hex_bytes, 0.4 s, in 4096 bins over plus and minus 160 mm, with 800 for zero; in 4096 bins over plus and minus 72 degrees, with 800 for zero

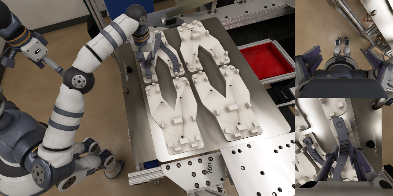R -79 548 470, 2 100 2, -99 1 13, 31. L -398 411 352, 0 100 0, 83 0 -55, 120. Camera 603, -13 88 46, 99 15 0

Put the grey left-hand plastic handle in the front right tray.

9955E17FA7FC814C6FFFC800800800800800800000
